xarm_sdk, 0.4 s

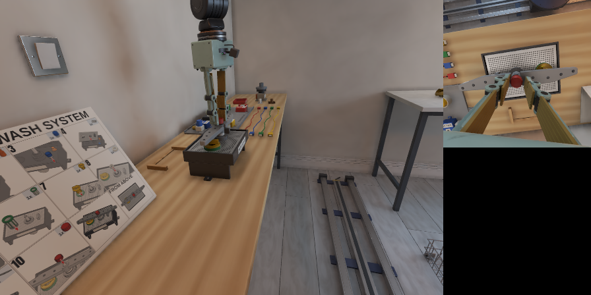R 678 -397 971, 0 -1 -100, 28 96 -1, 39. Base. Camera 426 307 1162, 31 -87 -39, -95 -30 -7
arm.set_servo_cartesian([677.7, -397.1, 971.1, -179.7, 0.2, 163.6])
arm.set_gripper_position(186)
base.move(0.0, 0.0, 0.0)

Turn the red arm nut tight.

arm.set_servo_cartesian([677.2, -397.5, 972.1, -179.7, 0.1, 195.6])
base.move(0.0, -0.1, 0.0)
